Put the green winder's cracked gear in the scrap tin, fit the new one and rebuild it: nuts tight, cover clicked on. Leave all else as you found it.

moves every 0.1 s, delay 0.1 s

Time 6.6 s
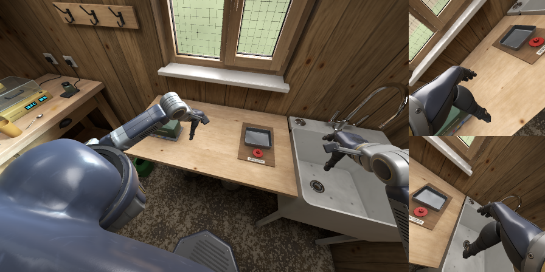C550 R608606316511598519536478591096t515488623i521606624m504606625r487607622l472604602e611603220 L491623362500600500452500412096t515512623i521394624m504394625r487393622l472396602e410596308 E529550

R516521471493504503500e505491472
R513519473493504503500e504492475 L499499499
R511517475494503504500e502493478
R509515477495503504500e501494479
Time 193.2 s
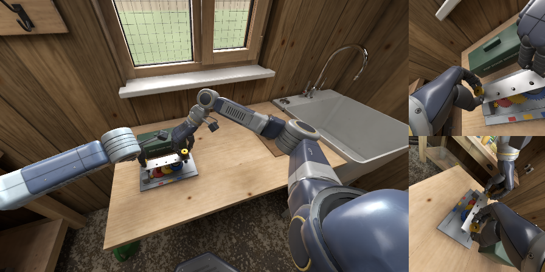C543 R478614345500600500405500470017t513530624i524564626m505562625r490540561l479539556e568576324 L439614331500600499541499409019t516470624i524436625m506435625r490459561l479460555e385565267 E482543

R501500499501545500500l500500498 L501500499500545499500t501478492i498512496m500512495r500500497l500500498e481497466
R501500499501541501500 L501499499500542499500r500499497l500499498
R501500499500539501500m500489496r500501498l500501498e504490499 L501499499500541499500l500499498
R501500499500539500500 L501500499500540499500
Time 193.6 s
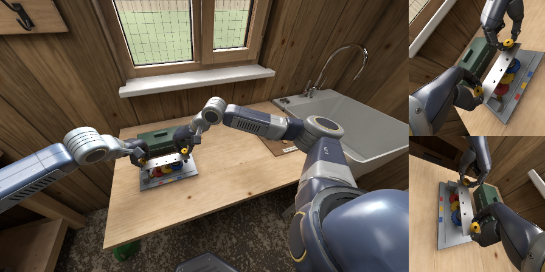C543 R478613345500600500406500535017t513530624i524564626m505561625r490540559l479539553e579570321 L439613331500600499475499403018t515469624i524436625m506435625r490459558l479459552e376564252 E482543

R500500499500539500500 L501500499500539499500r499499499l500499499
R500500499500540500500t505525491r499501499l500501499 L501499499500541500500
R500500499500543500500e470493513 L502500498501544500500
R500500500500545500500 L502500498501546500500r500499499
